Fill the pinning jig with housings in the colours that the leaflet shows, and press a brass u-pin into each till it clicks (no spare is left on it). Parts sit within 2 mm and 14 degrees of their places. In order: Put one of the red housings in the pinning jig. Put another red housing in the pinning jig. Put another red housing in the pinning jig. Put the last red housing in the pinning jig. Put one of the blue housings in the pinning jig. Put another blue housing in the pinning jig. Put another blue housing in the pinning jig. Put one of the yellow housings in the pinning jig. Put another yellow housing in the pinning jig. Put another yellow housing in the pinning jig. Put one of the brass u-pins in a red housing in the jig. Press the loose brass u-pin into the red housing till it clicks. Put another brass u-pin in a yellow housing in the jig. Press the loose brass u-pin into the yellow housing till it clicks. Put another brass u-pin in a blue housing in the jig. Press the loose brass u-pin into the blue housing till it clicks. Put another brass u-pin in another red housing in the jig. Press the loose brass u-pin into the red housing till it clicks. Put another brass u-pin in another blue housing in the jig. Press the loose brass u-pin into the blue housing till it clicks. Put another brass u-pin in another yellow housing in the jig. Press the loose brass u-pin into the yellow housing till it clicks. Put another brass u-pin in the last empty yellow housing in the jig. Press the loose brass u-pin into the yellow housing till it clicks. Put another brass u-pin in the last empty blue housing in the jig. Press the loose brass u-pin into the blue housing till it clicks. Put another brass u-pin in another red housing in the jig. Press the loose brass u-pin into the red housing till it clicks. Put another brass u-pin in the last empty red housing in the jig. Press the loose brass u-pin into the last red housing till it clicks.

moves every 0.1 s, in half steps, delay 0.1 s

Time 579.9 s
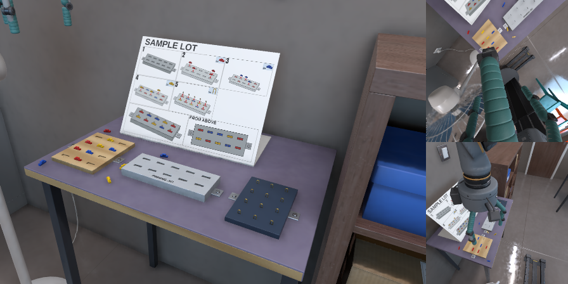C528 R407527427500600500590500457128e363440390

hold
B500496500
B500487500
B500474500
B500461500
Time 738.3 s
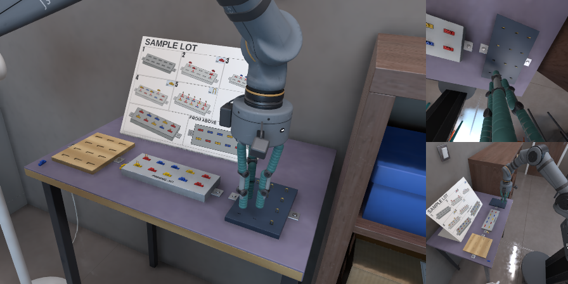C528 R527595374499600500582501557022e489487347

R531506482
R515510492
R505512497
R503512500
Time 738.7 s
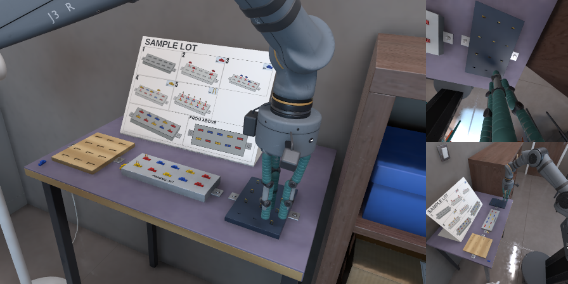C528 R533596371499600500582501557022e492489345

hold
hold
hold
hold
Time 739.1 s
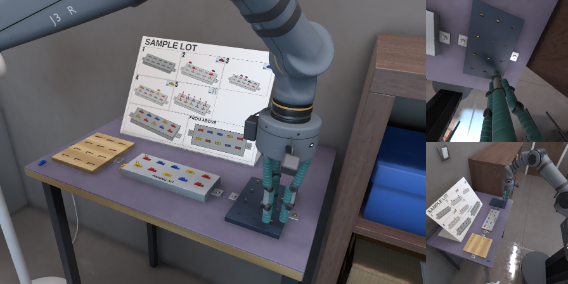C528 R533598371500600500582500557022e492490346

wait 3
R500508503500500500490
R501516506
R501518506
R500514503
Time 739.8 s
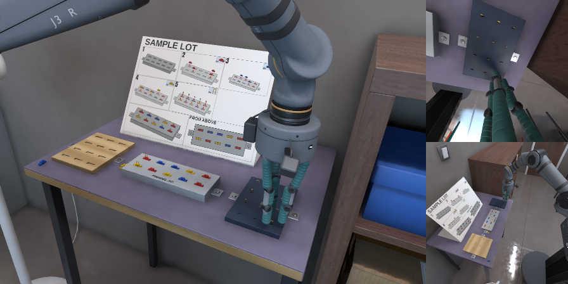C528 R533600371500600500582500557012e492492346

R502510501
R500508500
R500506500
R500504500
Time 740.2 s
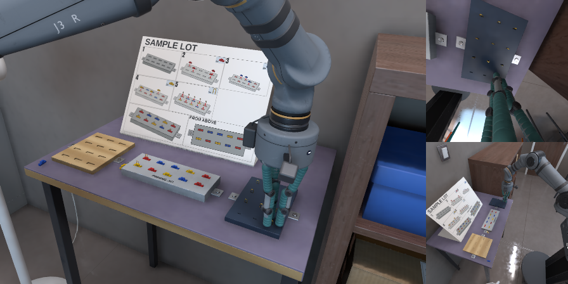C528 R533602372500600500582500557012e493493347

R500504500
R500504500
hold
hold
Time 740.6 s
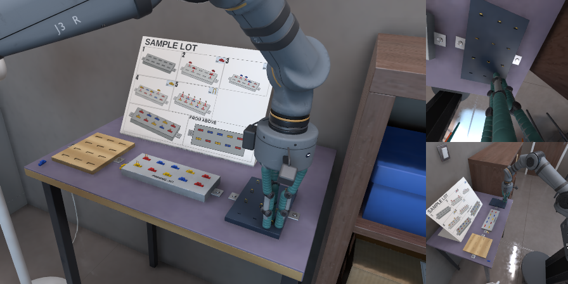C528 R533603372500600500582500557012e493494347

hold
R501500498500500500488
hold
hold
hold
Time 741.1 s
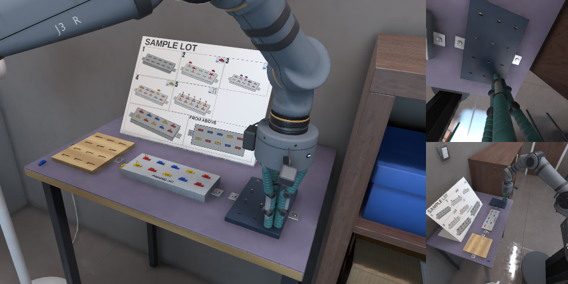C528 R534603372500600500582500557004e493494347

hold
hold
hold
hold
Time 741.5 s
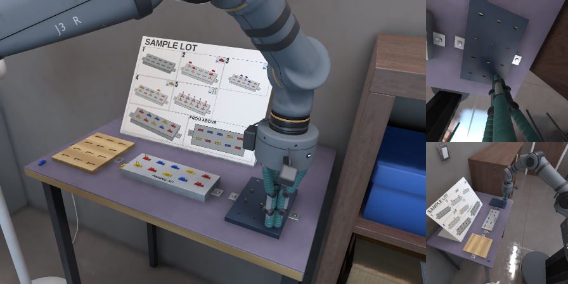C528 R534603372500600500582500557002e493494347

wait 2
R500498500
R500494500
R500488500
R500488500
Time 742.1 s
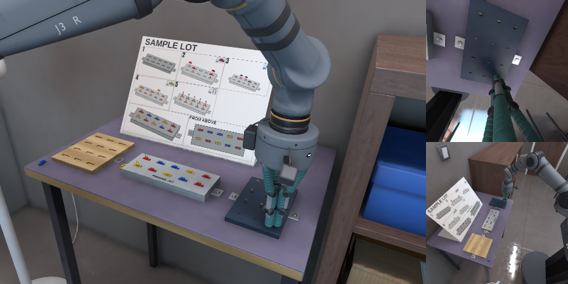C528 R534602372500600500582500557002e493494347

R500492500
hold
hold
hold
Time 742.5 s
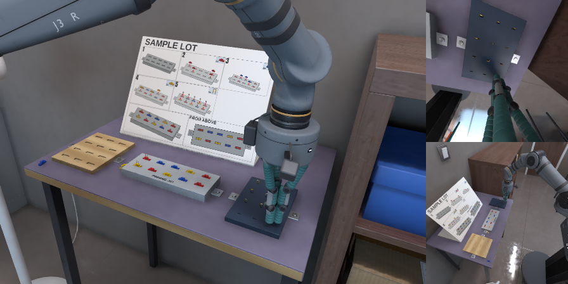C528 R534600372500600500582500557002e493493346

R499492502
R499482502
R496474502
R491470505
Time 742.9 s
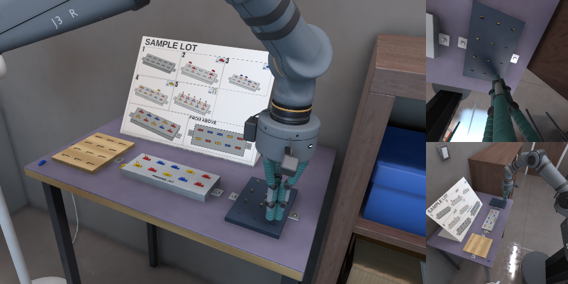C528 R534598372500600500582500557002e492491346

R476476519
R458484538
R434492557
R417498571
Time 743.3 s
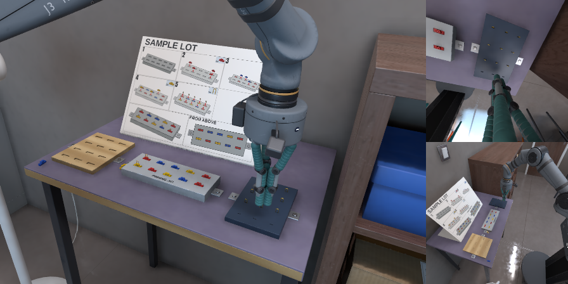C528 R527593378500600500582500557002e488487348

R408500577
R405500580
R408500579
R405502580
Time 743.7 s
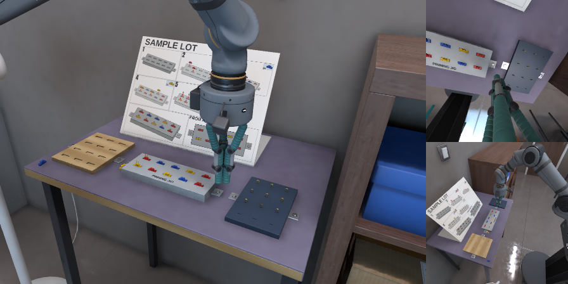C528 R504593397500600500582500557002e473482363

R405500580
R406500578
R413500573
R422500565
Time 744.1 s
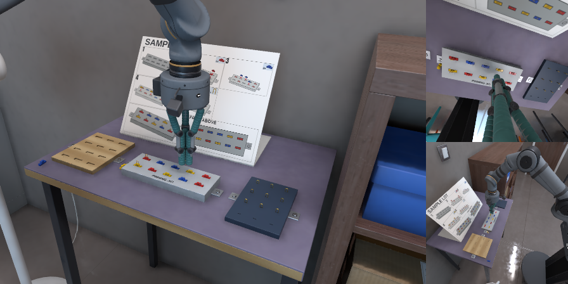C528 R486593412500600499582500557002e462482372

R442500551
R459500536
R476500522
R488500511
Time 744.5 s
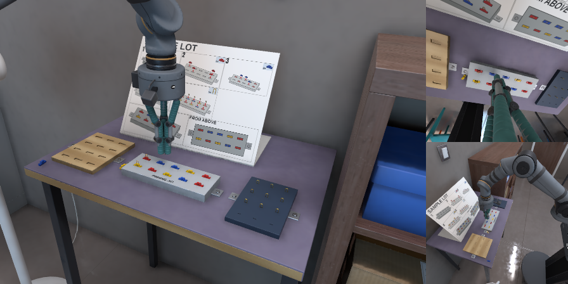C528 R474593422500600499582500557002e453484379

R496500505
hold
hold
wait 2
R501500498
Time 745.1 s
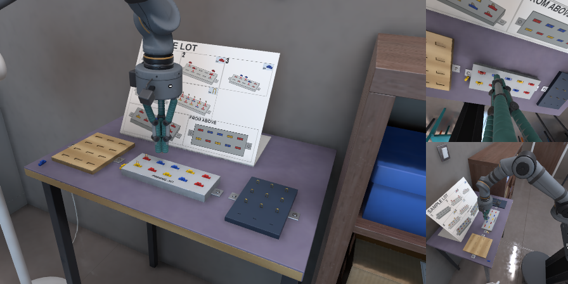C528 R473593422500600500582500557002e452484380

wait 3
R498506496
R495514493
R495516493
R497514495
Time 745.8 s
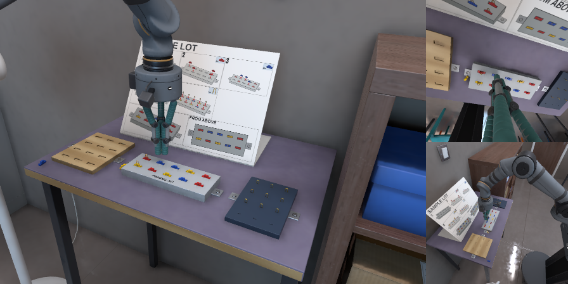C528 R473595422500600500582500557002e452485380

R498510499
R500508500
R500506500
R500506500
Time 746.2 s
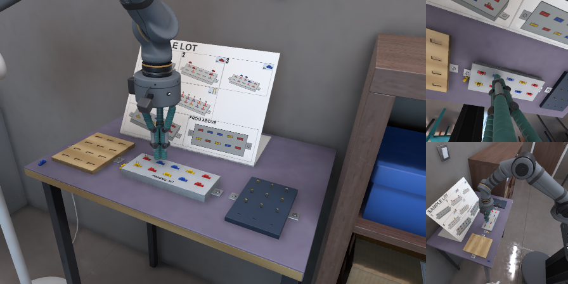C528 R472597421500600500582500557002e453485380

R500506500
R500504500
R500504500
R500504500
